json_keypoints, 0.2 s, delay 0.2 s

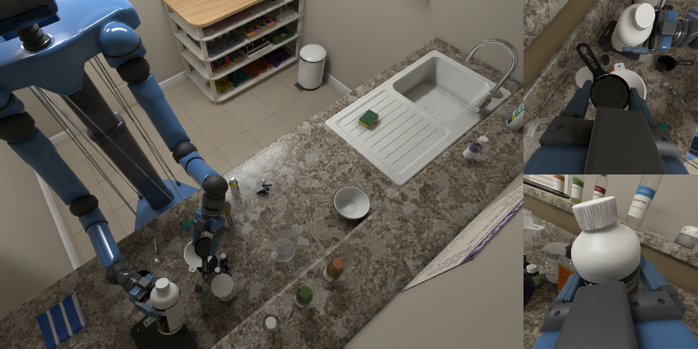R 777 -129 166, 89 45 2, 39 -79 48, 89. L 718 72 242, 37 -59 -72, -91 -38 -15, 67. Base. Camera 1105 78 1215, -43 28 -86, 60 80 -4
{"right": {"points": [670.2, -183.1, 163.9, 756.5, -86.4, 140.5, 798.4, -172.2, 192.1]}, "left": {"points": [674.6, 143.6, 328.2, 678.7, 55.7, 235.7, 758.2, 89.2, 248.5]}, "base": [0.0, 0.0, 0.000]}

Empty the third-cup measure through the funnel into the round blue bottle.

{"right": {"points": [668.7, -182.9, 165.6, 756.1, -88.4, 143.8, 795.7, -169.8, 193.3]}, "left": {"points": [659.6, 118.7, 343.7, 678.2, 56.6, 234.0, 753.3, 84.1, 264.6]}}
